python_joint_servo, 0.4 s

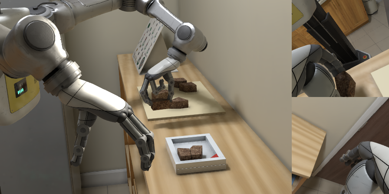R joints 13 137 -34 135 81 -18 52, 473 -480 1090, 0 0 -100, 100 0 0, 104, tips 9 -10 133, 25 112 135, 7 113 135, -11 113 131. L joints 86 72 -104 98 -50 83 51, 462 287 946, 1 1 -100, 93 38 1, 51, tips 13 -16 134, 26 -82 136, 7 -83 135, -11 -46 60. Torso joints 708. Base. Camera 654 -1204 1427, -15 94 -30, 99 14 -6
right.servo_j([0.223, 2.383, -0.586, 2.357, 1.406, -0.320, 0.907])
right.gripper.move(0.104)
right.move_thumb(0.009, -0.010, 0.133)
right.move_index(0.025, 0.112, 0.135)
right.move_middle(0.007, 0.113, 0.135)
right.move_ring(-0.011, 0.113, 0.131)
left.servo_j([1.493, 1.252, -1.815, 1.703, -0.869, 1.442, 0.886])
left.gripper.move(0.051)
left.move_thumb(0.013, -0.016, 0.134)
left.move_index(0.026, -0.082, 0.136)
left.move_middle(0.007, -0.083, 0.135)
left.move_ring(-0.011, -0.046, 0.060)
torso.move(0.708)
base.move(0.000, 0.000, 0.000)

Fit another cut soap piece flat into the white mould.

right.servo_j([0.225, 2.385, -0.588, 2.357, 1.409, -0.317, 0.904])
left.servo_j([1.558, 0.964, -1.776, 1.676, -0.959, 1.567, 0.755])
left.gripper.move(0.036)
left.move_thumb(0.014, -0.035, 0.131)
left.move_index(0.026, -0.074, 0.135)
left.move_middle(0.007, -0.073, 0.133)
left.move_ring(-0.011, -0.046, 0.061)
